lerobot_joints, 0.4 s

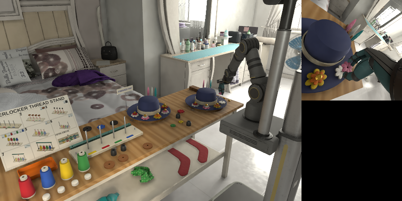R joints 12 24 -18 119 -3 2 14, 456 -225 126, -2 0 -100, 79 -62 -1, 30, tips 13 16 104, 20 59 105, 5 58 105. Torso joints 549. Base. Camera -484 1195 784, 72 -56 -40, -62 -78 -2
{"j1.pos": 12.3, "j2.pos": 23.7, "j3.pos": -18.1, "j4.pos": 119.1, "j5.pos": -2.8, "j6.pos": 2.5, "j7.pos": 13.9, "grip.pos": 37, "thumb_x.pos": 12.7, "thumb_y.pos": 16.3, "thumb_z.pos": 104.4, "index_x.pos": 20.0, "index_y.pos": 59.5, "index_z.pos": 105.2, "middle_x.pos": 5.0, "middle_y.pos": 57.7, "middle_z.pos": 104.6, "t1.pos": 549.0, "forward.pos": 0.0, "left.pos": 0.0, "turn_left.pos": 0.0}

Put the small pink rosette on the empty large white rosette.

{"j1.pos": 26.9, "j2.pos": 28.9, "j3.pos": -6.9, "j4.pos": 114.8, "j5.pos": -4.4, "j6.pos": -0.2, "j7.pos": 9.7, "grip.pos": 18, "thumb_x.pos": 13.8, "thumb_y.pos": 30.5, "thumb_z.pos": 101.5, "index_x.pos": 18.9, "index_y.pos": 51.7, "index_z.pos": 103.4, "middle_x.pos": 5.5, "middle_y.pos": 52.7, "middle_z.pos": 102.9, "t1.pos": 549.1, "forward.pos": 0.0, "left.pos": 0.0, "turn_left.pos": 0.0}
